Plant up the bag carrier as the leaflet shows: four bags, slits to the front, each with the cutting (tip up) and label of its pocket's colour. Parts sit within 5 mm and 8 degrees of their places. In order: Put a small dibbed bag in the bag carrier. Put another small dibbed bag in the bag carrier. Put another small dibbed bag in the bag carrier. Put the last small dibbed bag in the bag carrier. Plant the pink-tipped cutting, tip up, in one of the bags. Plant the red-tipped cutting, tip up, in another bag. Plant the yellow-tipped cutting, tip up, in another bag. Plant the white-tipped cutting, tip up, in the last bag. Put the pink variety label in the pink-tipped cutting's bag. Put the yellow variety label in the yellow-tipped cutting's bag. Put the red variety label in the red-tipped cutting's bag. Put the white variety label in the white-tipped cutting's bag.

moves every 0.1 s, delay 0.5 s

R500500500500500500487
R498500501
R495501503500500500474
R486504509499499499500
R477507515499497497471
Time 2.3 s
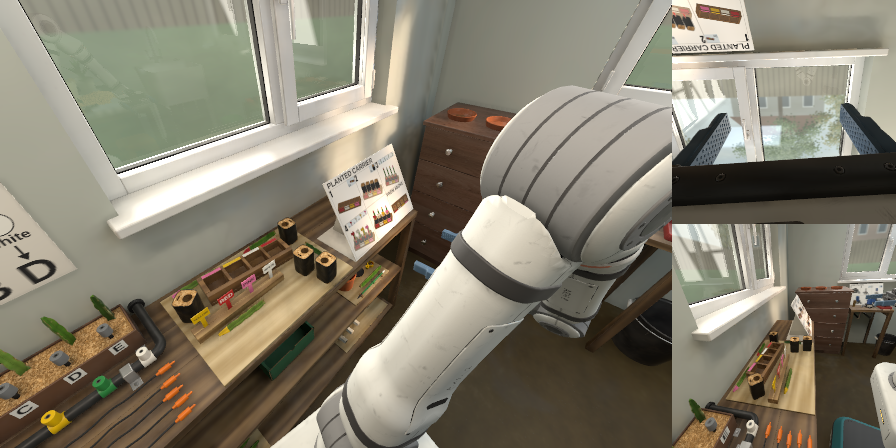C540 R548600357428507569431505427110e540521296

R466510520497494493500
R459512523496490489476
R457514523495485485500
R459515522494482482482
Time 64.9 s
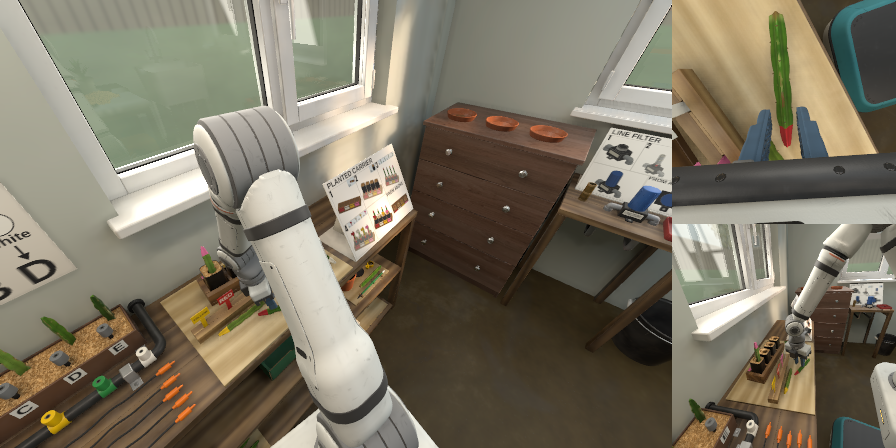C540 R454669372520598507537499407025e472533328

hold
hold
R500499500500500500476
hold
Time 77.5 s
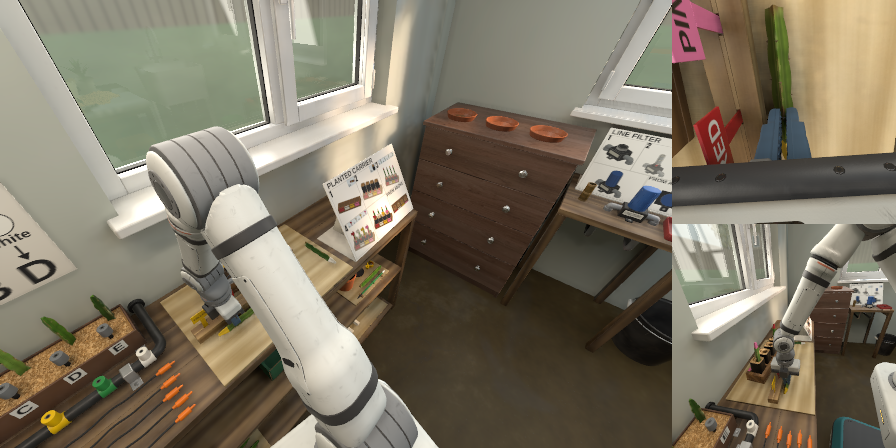C540 R429675362507600507573499431005e460538325

R509487495501491500500
R518487490501482500500
R524489487500475500500
R526494486500472499500
R524500487500475499500
R520504488500480500500
R513506493499488500500
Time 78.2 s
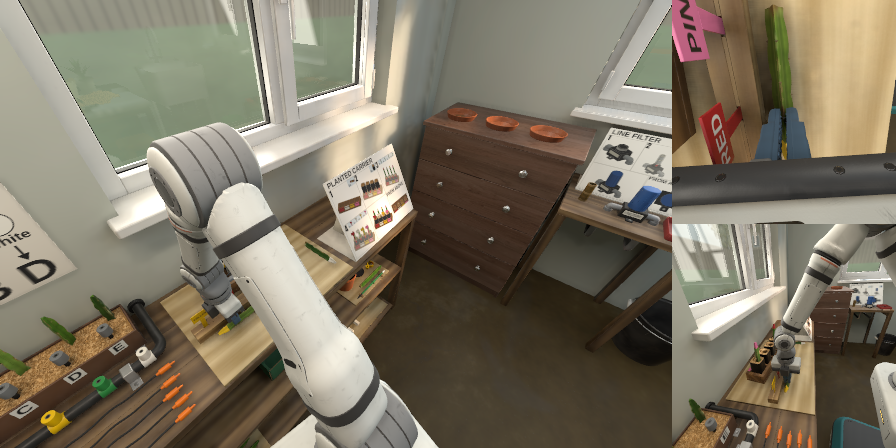C540 R430672361507599507576499435005e463535323

R506506497
R501504499
hold
R500500500
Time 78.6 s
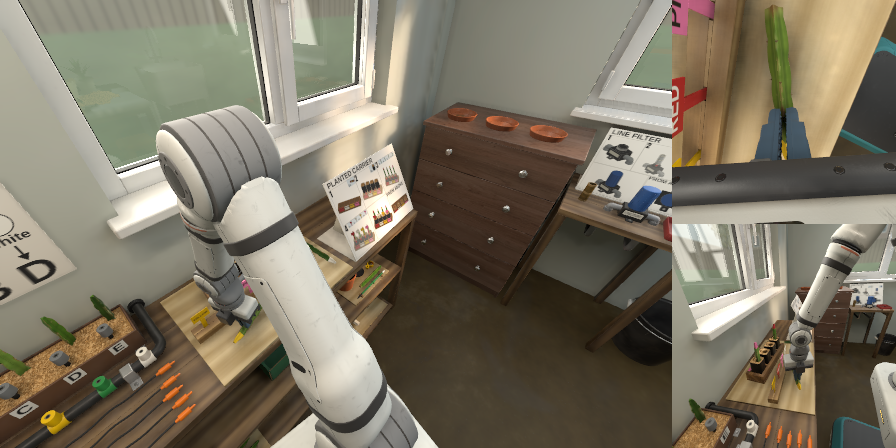C540 R440670356504599510594499466005e469530318

hold
R500501500
R500505500
R500509500500499500500
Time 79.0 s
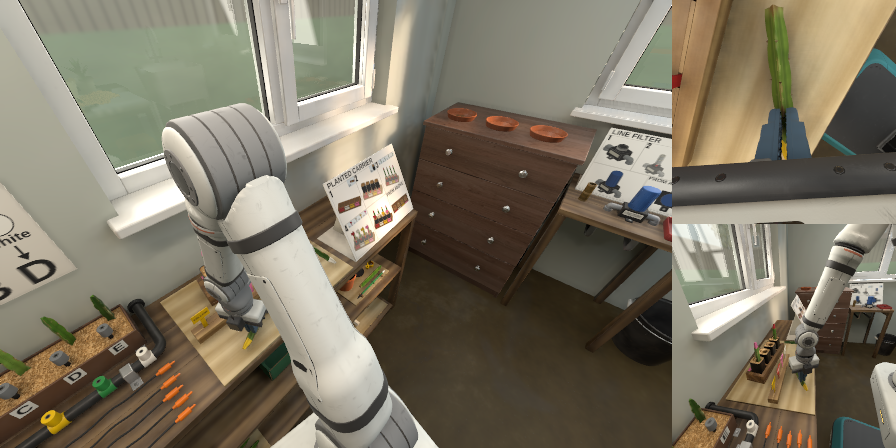C540 R443672354503600509597499476005e470530319

R500509500
R500506500500500500511
hold
R500501500
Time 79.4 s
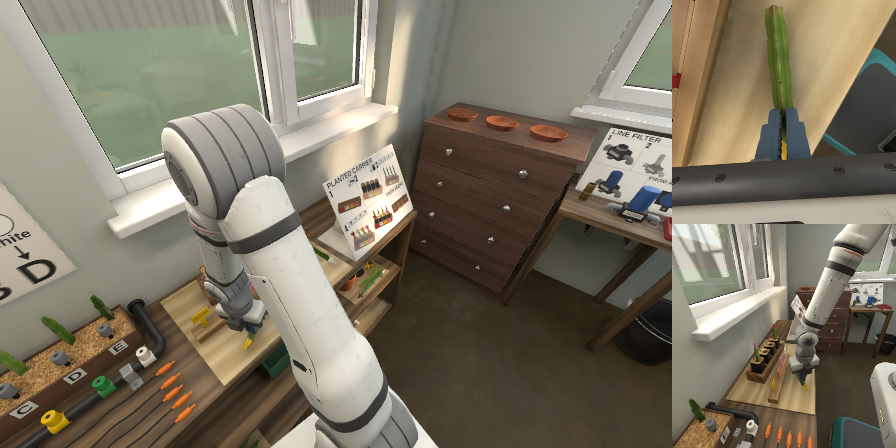C540 R443672354503600509597499476005e470530319

hold
hold
hold
R500496500
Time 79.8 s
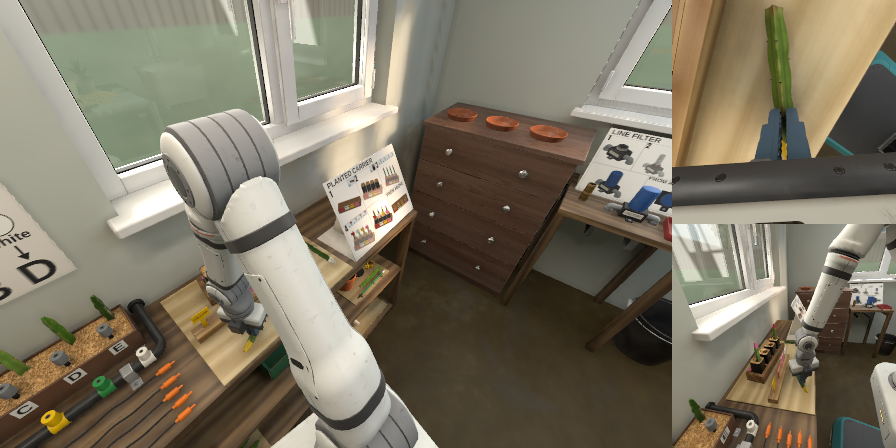C540 R443675354503600509597499476006e468532321

R500492499500499500500
R500487497501493499500
R500484496501485497500
R500487495502476494500
R500492496502470492500
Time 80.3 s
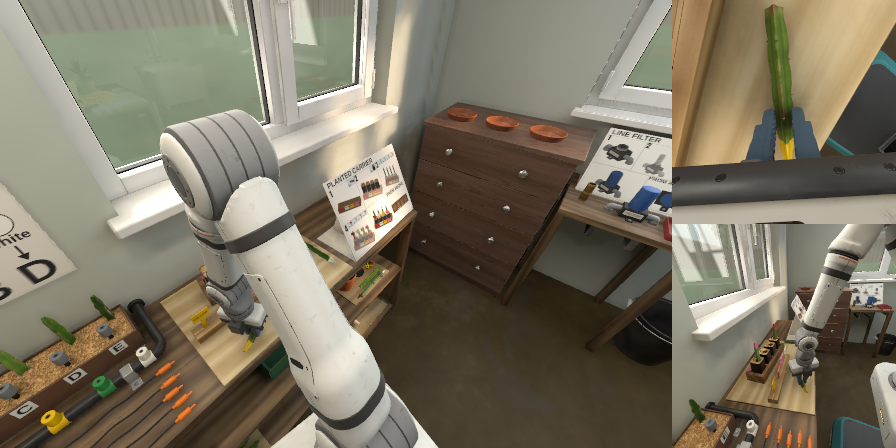C540 R443675354503600509597499476016e468532321

R500496496501467490500
R500497497501466490500
R500497497501466489500
R500497497501467489500
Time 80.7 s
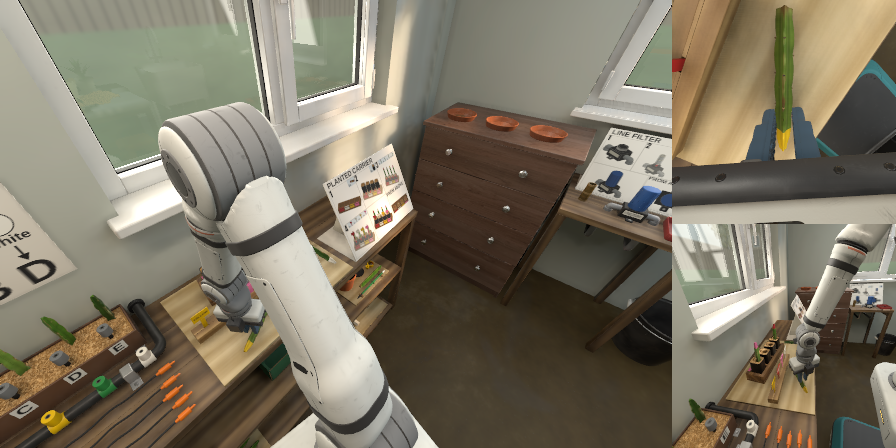C540 R443670353504599511599497490016e470529318

R500497497501467489500
R501498497501467489500
R500498498501468488500
R500497498501468487500
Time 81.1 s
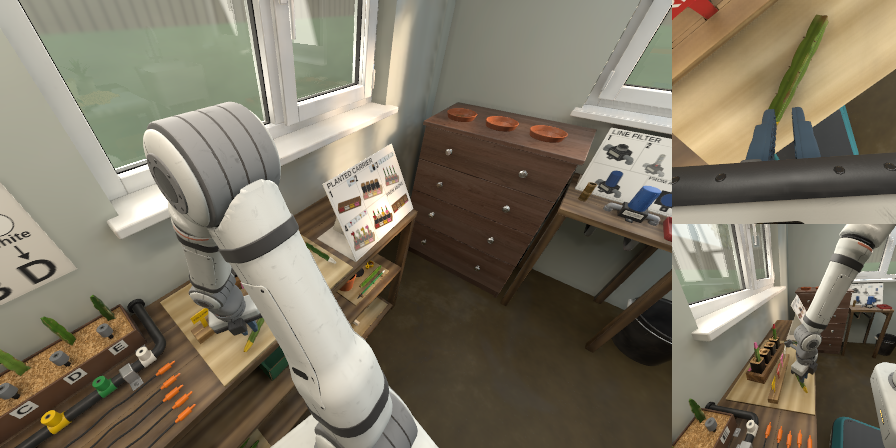C540 R443668351510598515594485530016e469528314

R499497497501468487500
R500497497501468487500
R500498497501468486500
R500498498500468485500
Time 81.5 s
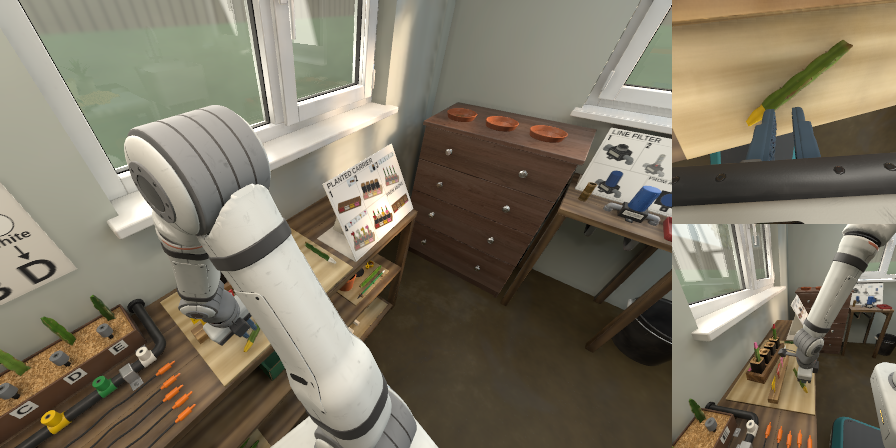C540 R443667350517596524562471573016e467528311

R499498498500469485500
R499497498501469485508
R499497497501469485500
R499497497501469484500
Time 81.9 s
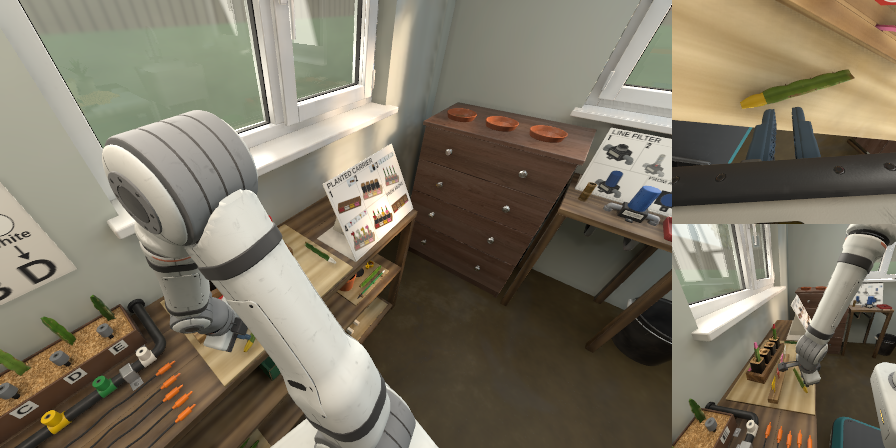C540 R443666349522592533517463591016e465528308

R499498497501470484500
R499498498502470483500
R498498497502470483500
R498498497501470482500
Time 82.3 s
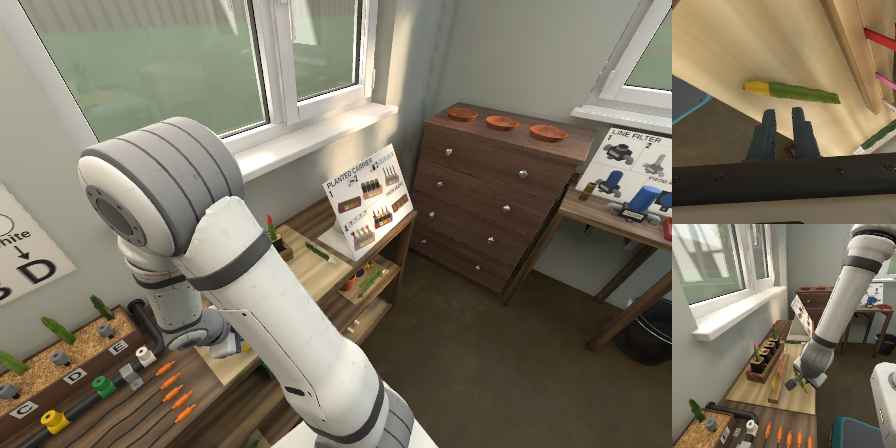C540 R443665348523587544468464588016e462529305

R498499496501471483500
R498499497502474484500
R499501498502481488500
R499502499501489492500
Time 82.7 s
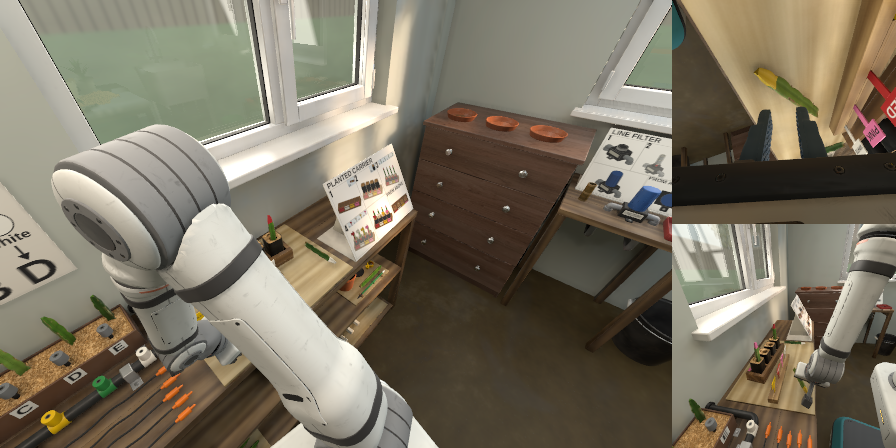C540 R442664347522581555427476564024e460529302

R500502500500495496500
R500501500
hold
hold
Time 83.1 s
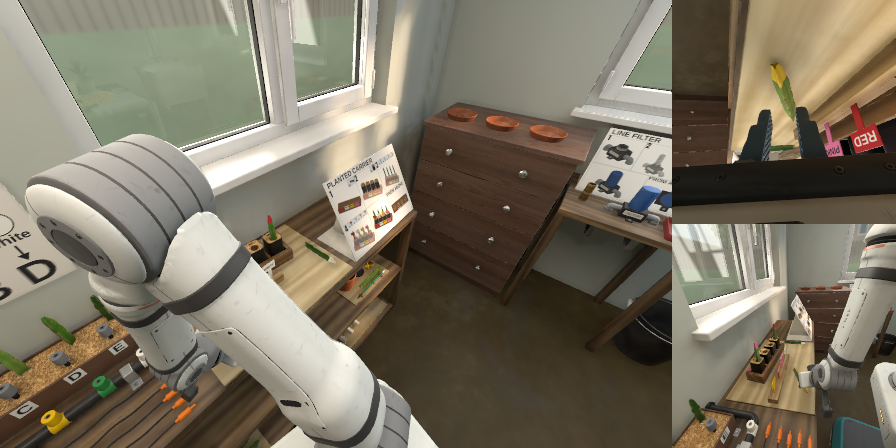C540 R441664346518576563406494534024e457530300

R501503503
R502508507
R503513512
R503516515
R503516515
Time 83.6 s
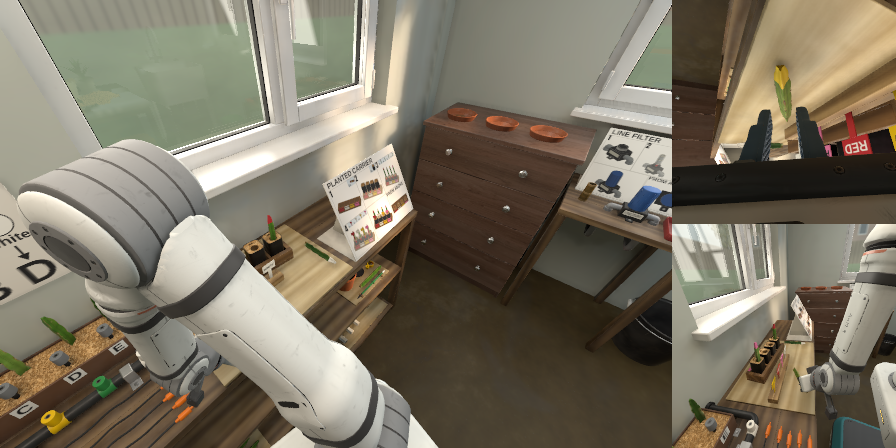C540 R441664346517574565403501524024e455531299

R503514512
R502509508
R501506505
hold
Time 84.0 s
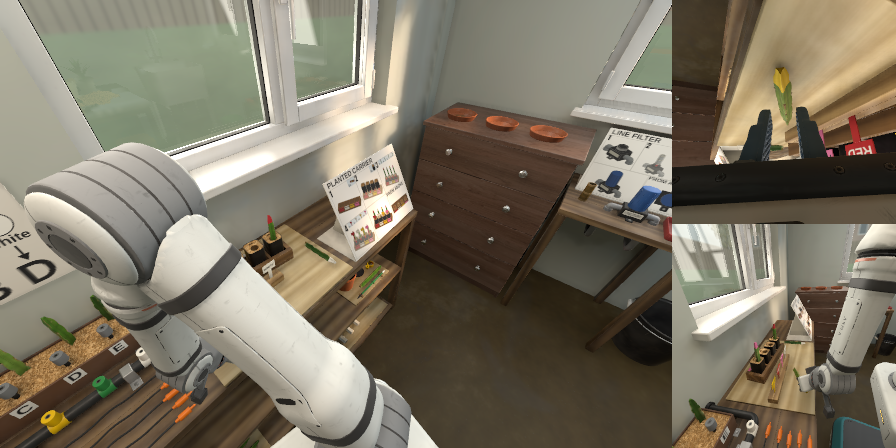C540 R442667348517574565403501524024e453533302

hold
hold
R500500500500500500476
hold
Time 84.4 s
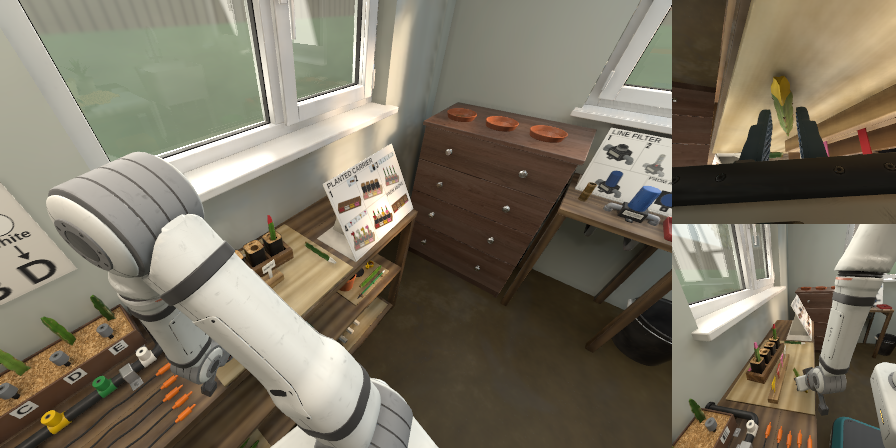C540 R443673353517574565403501524024e449538308

hold
hold
hold
R501501500
hold
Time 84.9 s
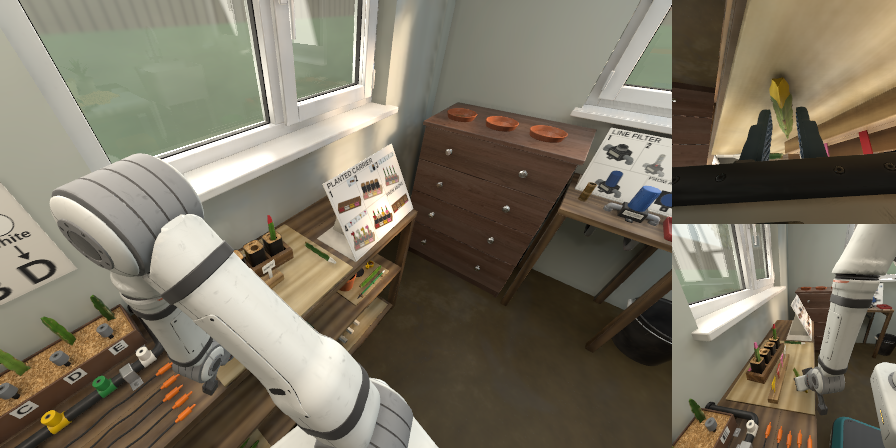C540 R443674354516574565403501524024e448539308

hold
R501498500
R500493500
R499482501500501504500
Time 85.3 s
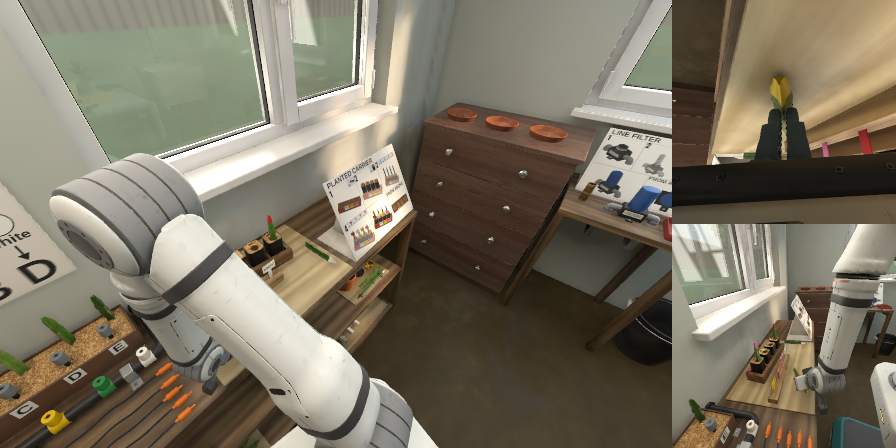C540 R443674354517574565403501524005e448538308

R498471502500503510500
R497464505499506517500
R495462508496508522500
R494464510493510525500
R494467511492511527500
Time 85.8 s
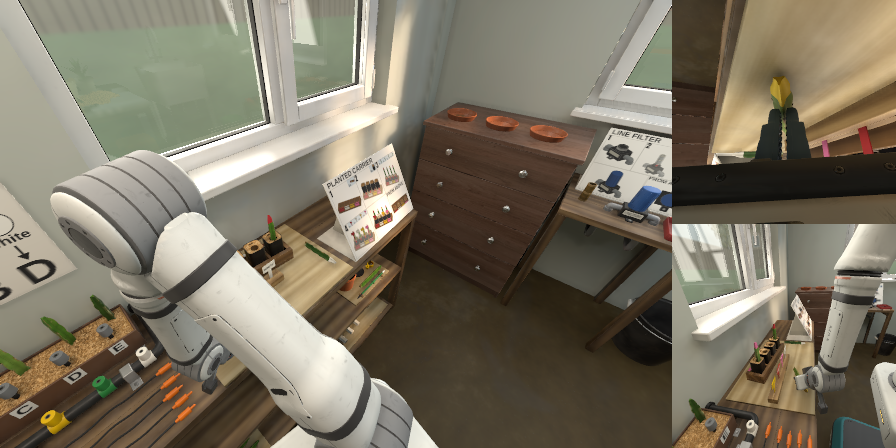C540 R443672354516574565403501524005e450537308

R492469512491512527500
R492470514489512527500
R491470517488512526500
R491471519487512525500
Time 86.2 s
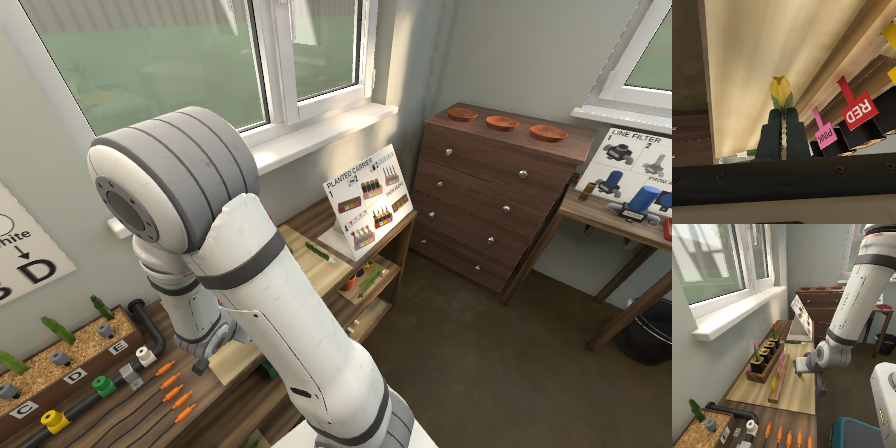C540 R441658356503579561408477533005e466526304

R490471521486511524500
R490471522485510524500
R489470525484509523500
R488471527483508522500
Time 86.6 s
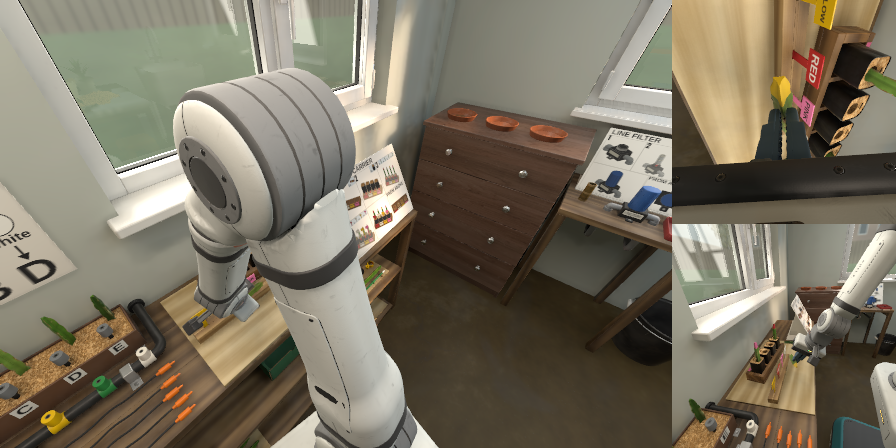C540 R438645362481583552430451552005e486518299

R489473529482506520500
R488475530480505519500
R488478531478503516500
R488481533477501514500
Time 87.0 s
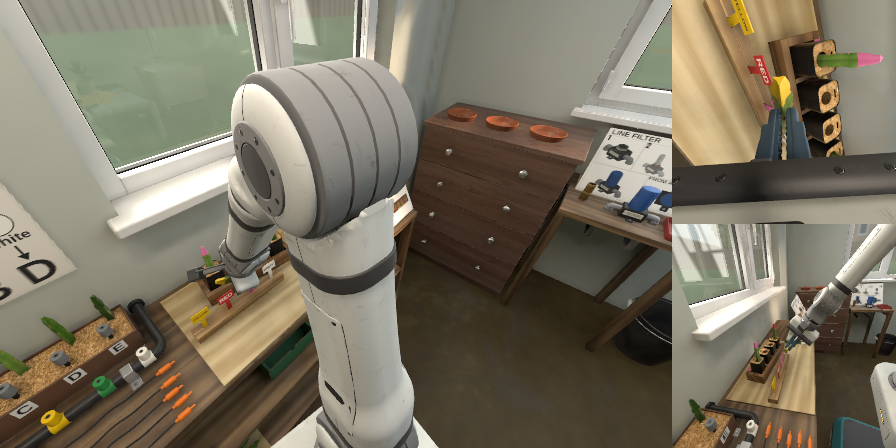C540 R435635369462582542455444569004e495516297

R488486534477499512500
R488492534477497509500
R489504532480496506500
R491514528483497503500
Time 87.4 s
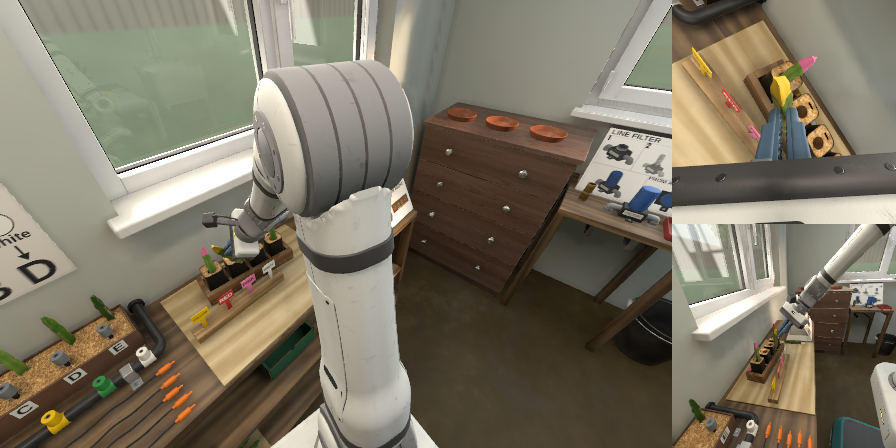C540 R430623382439576523480457588004e497518303

R495520519488498501500
R497519509493499500500
R499515502497499500500
R500509500498500500500
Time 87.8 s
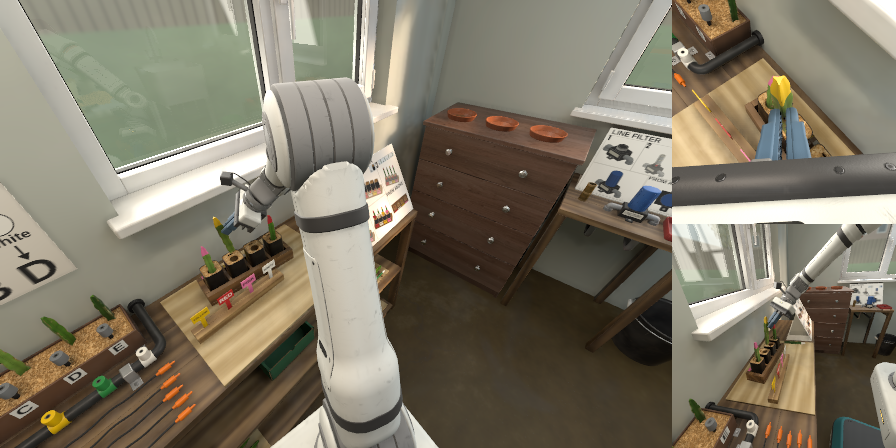C540 R425618396428569498483484597004e493524322

hold
hold
hold
R500501500
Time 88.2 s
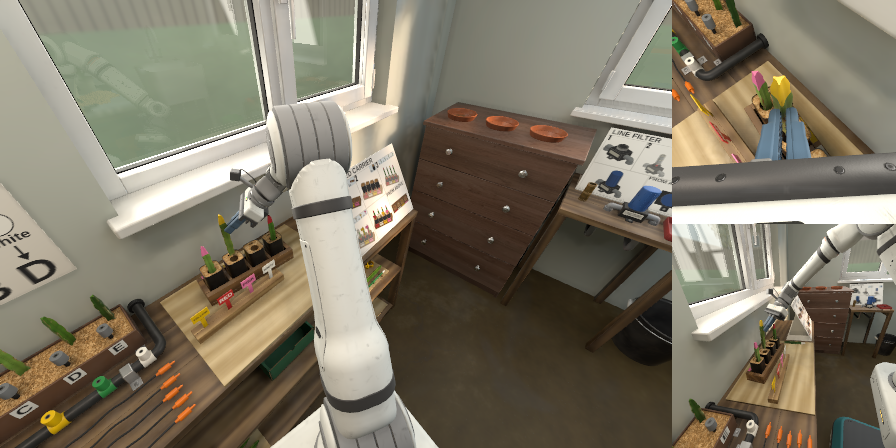C540 R423626403427567486480499598004e489533337

R500504500501502499500
R500505500
R500505499
R500505500
R500505500
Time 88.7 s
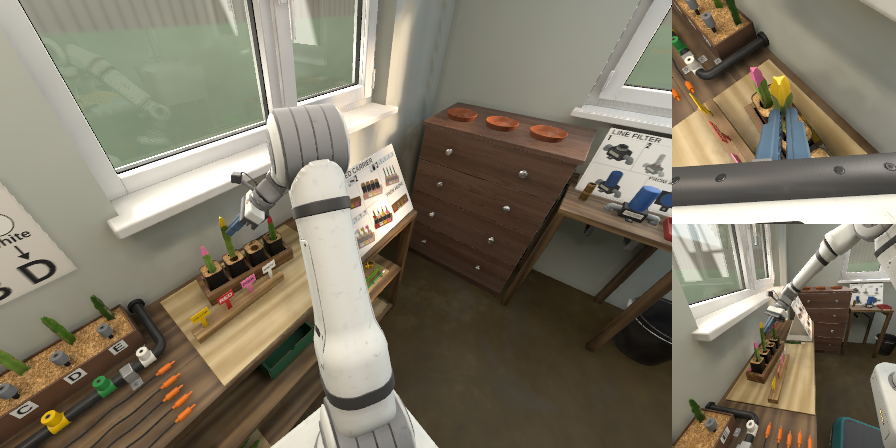C540 R423627403427567485480500598004e489535339

R500505500
R501504500
R500503500
R500501500
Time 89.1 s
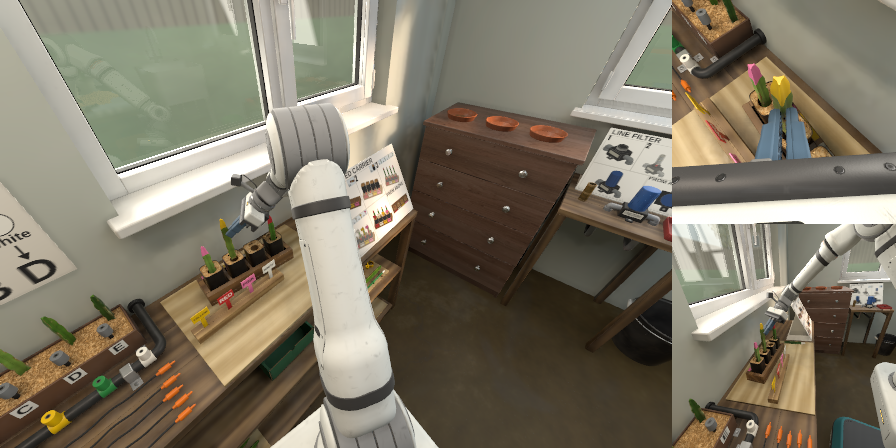C540 R423629403427568487482500598004e489535339

hold
hold
R500507500
R500515500
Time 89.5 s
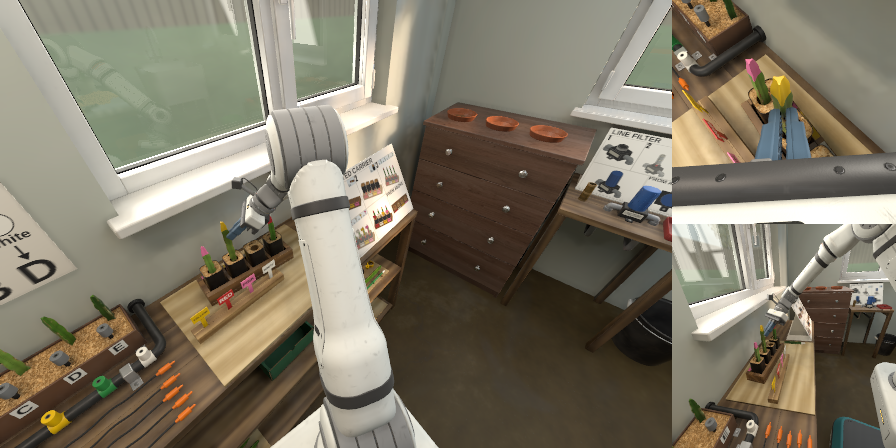C540 R423631403427567487482500598004e488535340

R500523500
R501524499
R501520499
R500513500500501500512
R500506500
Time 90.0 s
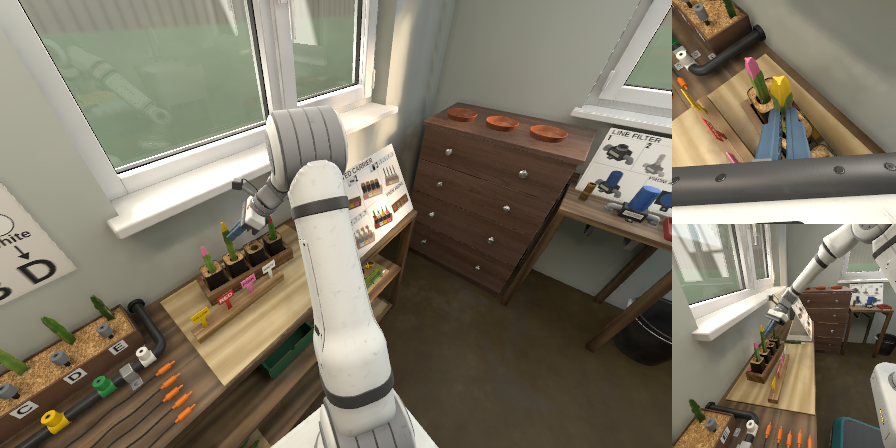C540 R423632403427568487482500598004e488536341

R500501500500500500500
hold
R500500500
hold
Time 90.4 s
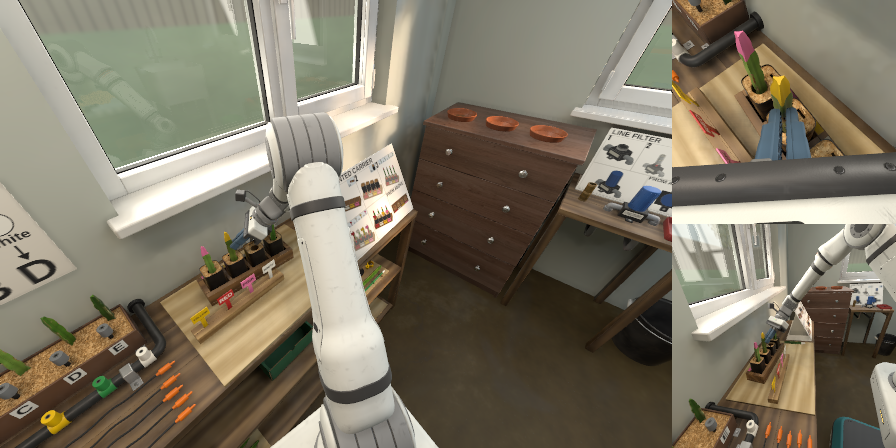C540 R423641403427567487482500598004e487539345

hold
hold
R502497501
R506494501
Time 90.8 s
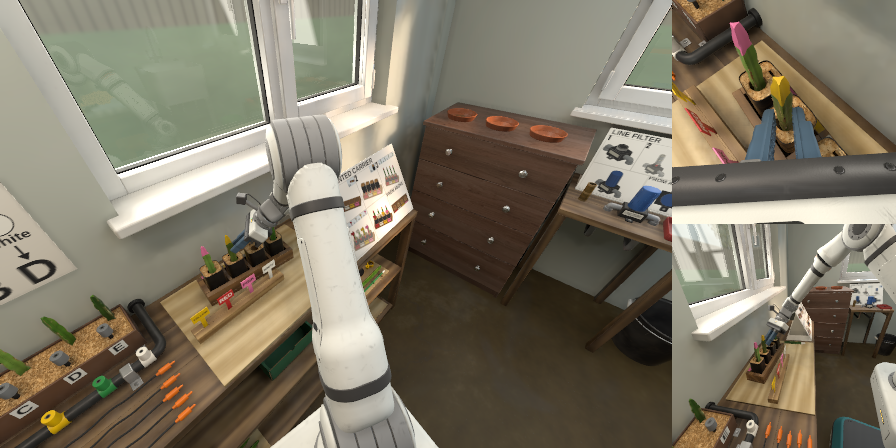C540 R423643403427567487482500598016e487540345

R515488503501499500500
R525483504503498499508
R536483505509493497500
R543486504515487496500
R543493504519482495500
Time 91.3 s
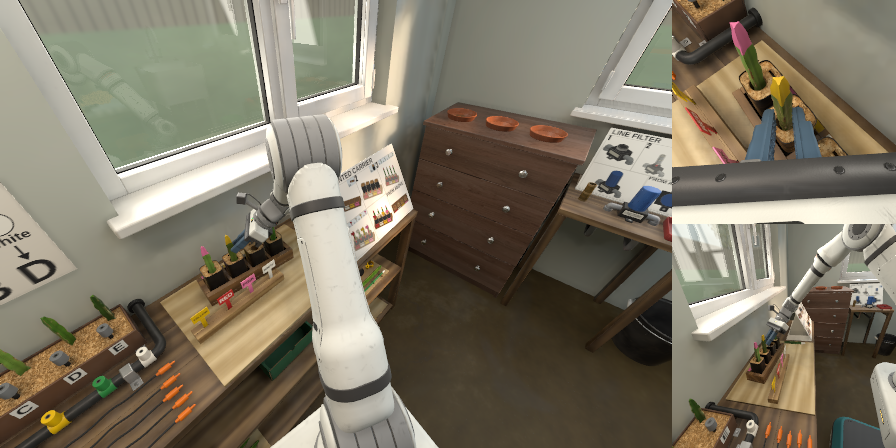C540 R424643403427567487482500598016e487540345

R539498503522480494500
R535502503524479493500
R533502503524479493500
R533504503524480493500
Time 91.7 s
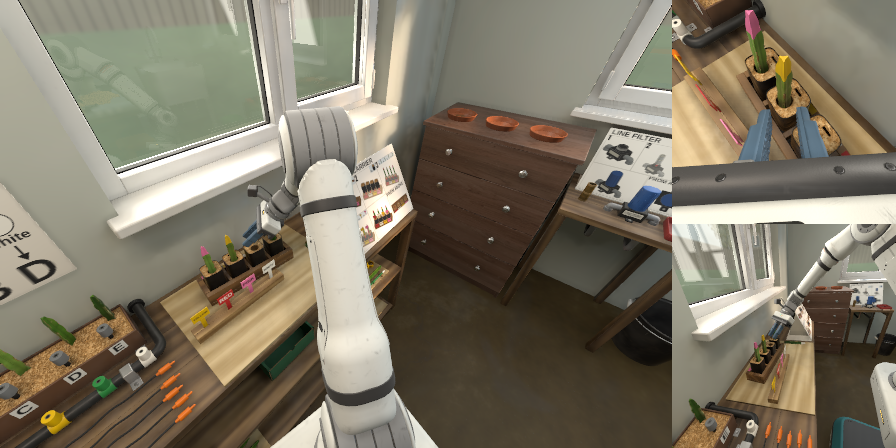C540 R435637404430570488476492597024e492536342

R533506503523480493500
R533507503523480493500
R532507504523479494500
R531508504523480494500
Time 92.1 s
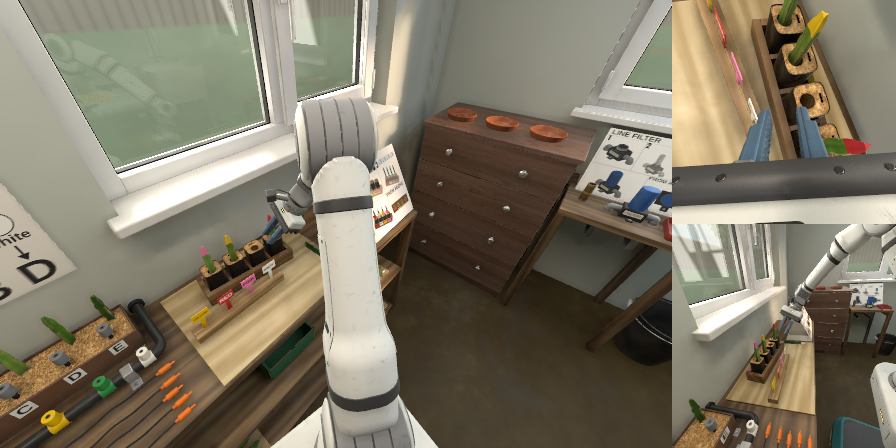C540 R449636405438578492452470583024e498532338

R530508504523480494500
R529509504523481493500
R528510504522481493500
R527510504522481494500
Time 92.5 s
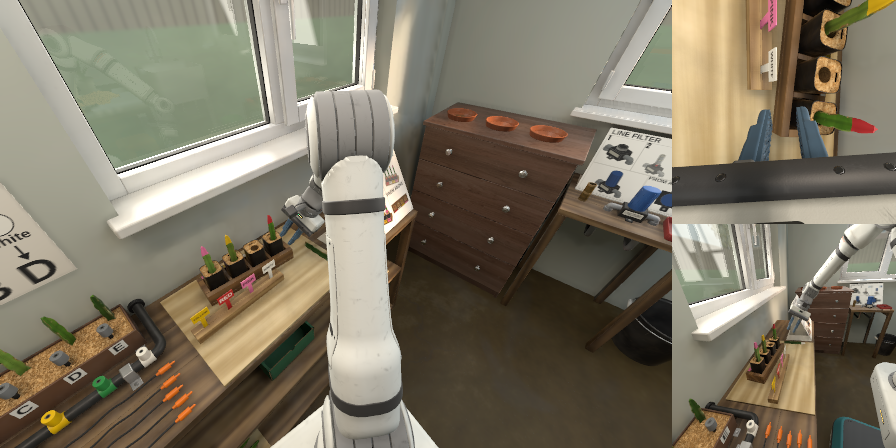C540 R463638406447585502428453552024e502529334

R526510504521482494500
R524511504520483494500
R522511504520483495500
R522512505519483495500
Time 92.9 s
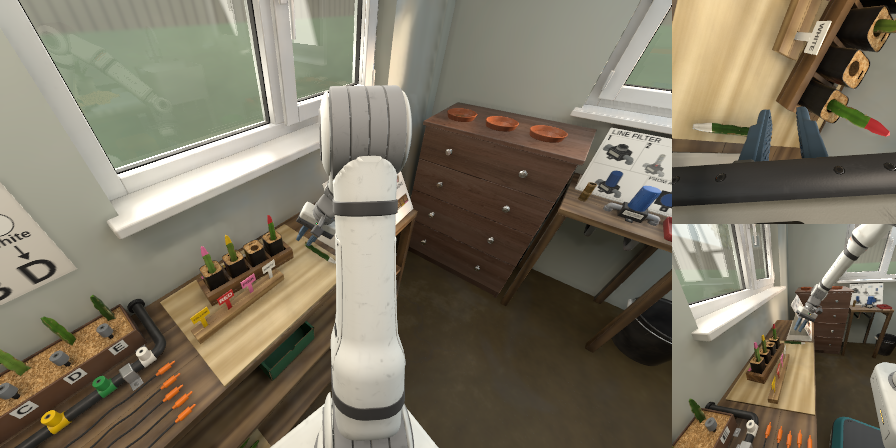C540 R477642408452586518414451509024e506527331

R521512505519483495500
R519513506519483494500
R518516507520483494500
R518520509519483495500
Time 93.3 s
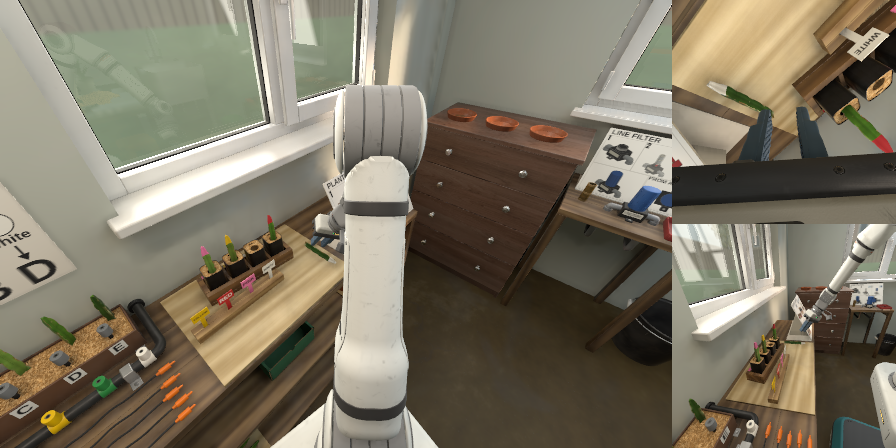C540 R486645409454584529412459477024e510527330

R516525511518484495500
R509527513514488496500
R500525513510492497500
R496518510505496499500
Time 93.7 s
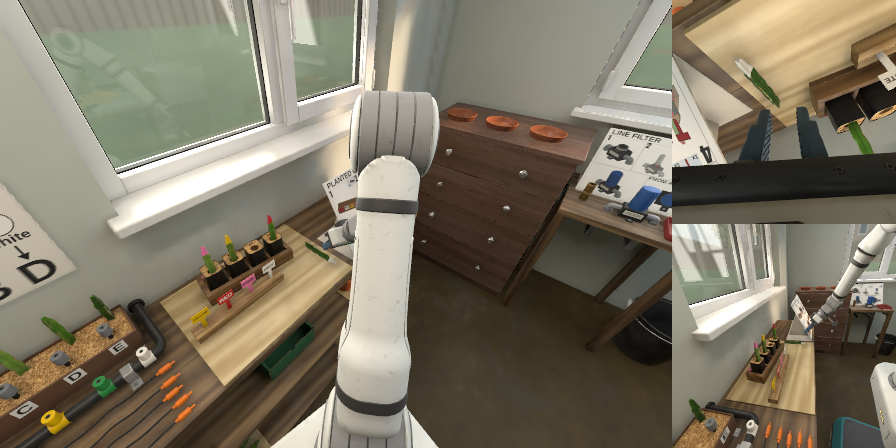C540 R495651412451577540420478445024e515529334

R496510506
R498503503
hold
hold
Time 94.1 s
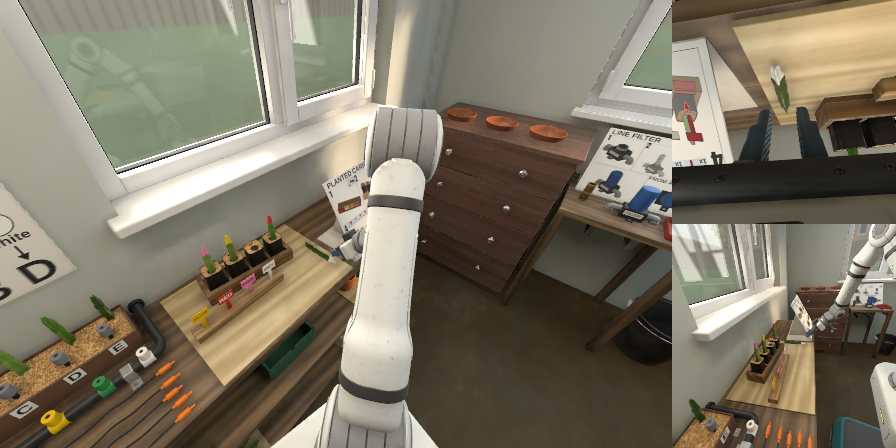C540 R500661416447571547432497427024e521537344

hold
R497503502
R494507504
R490513508
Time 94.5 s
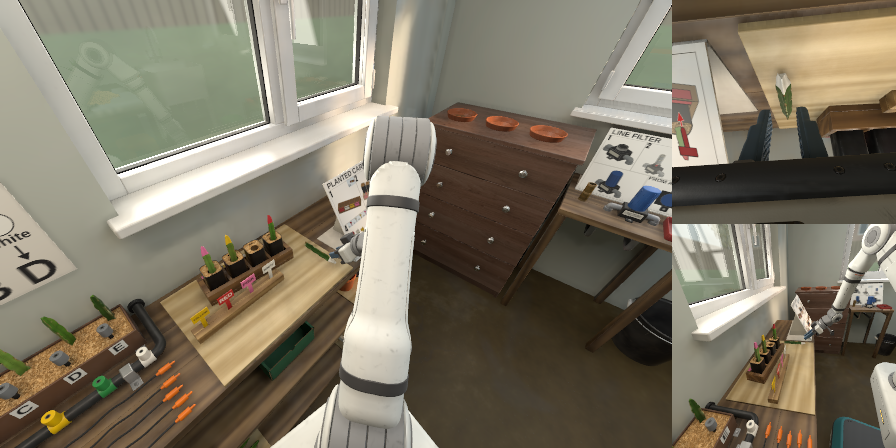C540 R499665418446570547433499426024e521541349

R488515510
R488515511
R490513509
R493509506
R495505503
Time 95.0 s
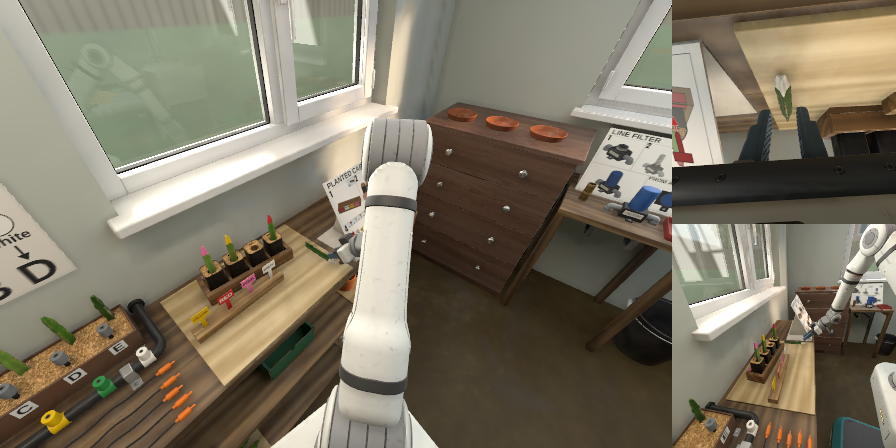C540 R498667419446570547433499426024e521542350

R498502501
hold
hold
hold
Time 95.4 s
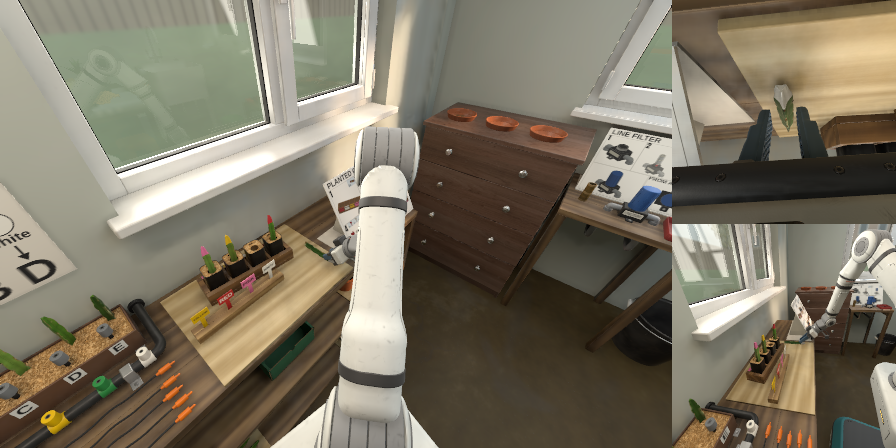C540 R493673424446570547433499426024e518548356

R500499500500500500476
hold
hold
hold
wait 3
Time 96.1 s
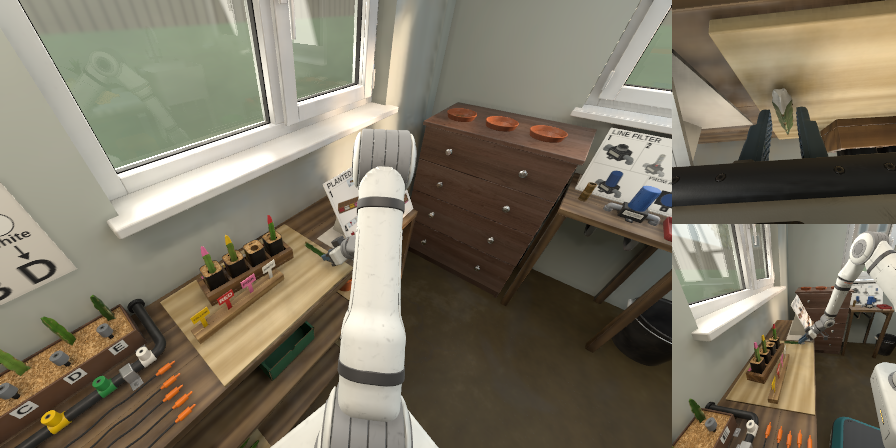C540 R492674424446570547433499426024e517549357

hold
hold
hold
R500497500
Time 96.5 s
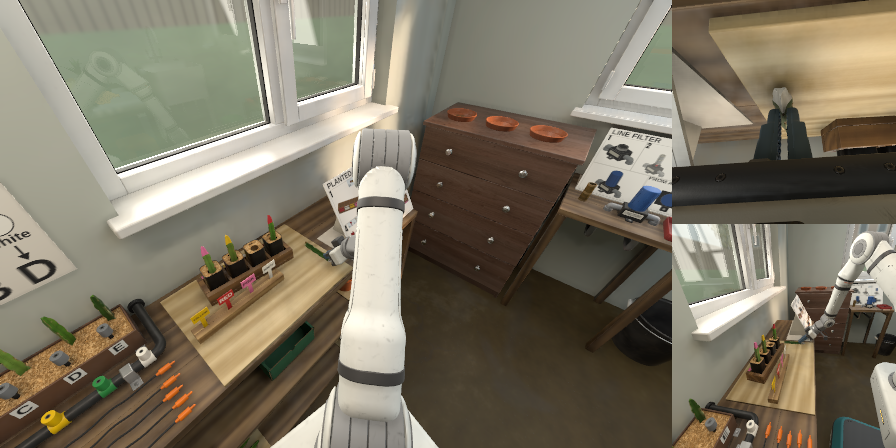C540 R492674424446570547433499426005e517549357

R500492500
R499481501501503499500
R499472501502508498500
R497466502500517496500
R495466502497524495500
R494470501494529497500
R494475500492530499500
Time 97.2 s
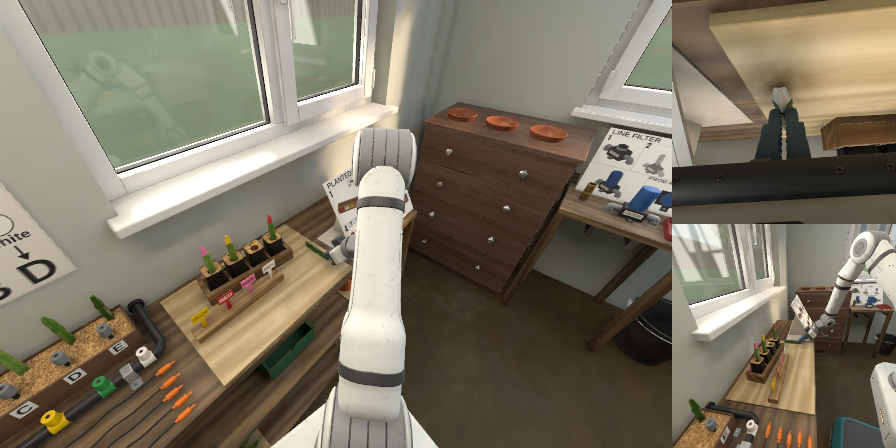C540 R492673424446570547433499426004e517548356

R493477499491530501500
R492478499490530503500
R491479498490529506500
R490480499490529507500
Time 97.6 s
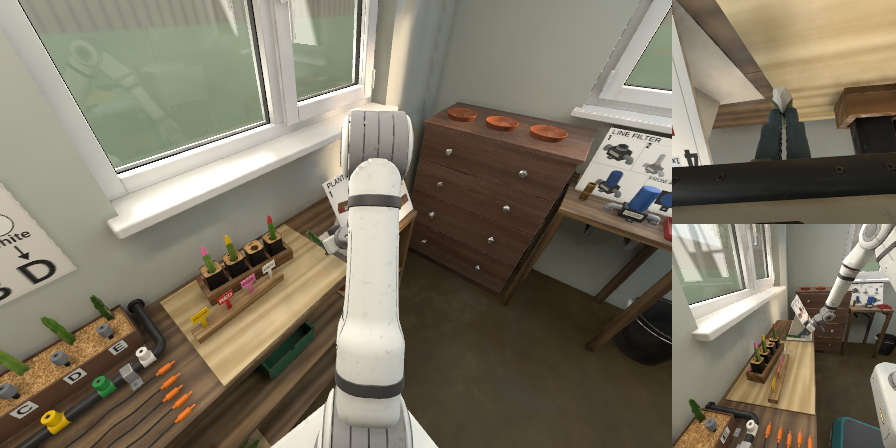C540 R491660425461573557419503441004e511537345

R489481498490529507500
R488481497490529508500
R487482497489528510500
R486483496488527512500
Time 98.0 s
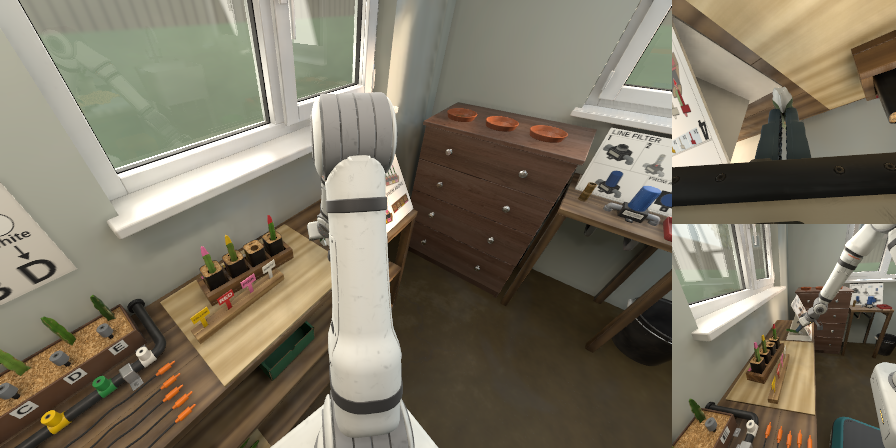C540 R488651425486580559402497480004e502530335

R484485496486525514500
R483486495485524516500
R483487495484522518500
R483487495484521519500
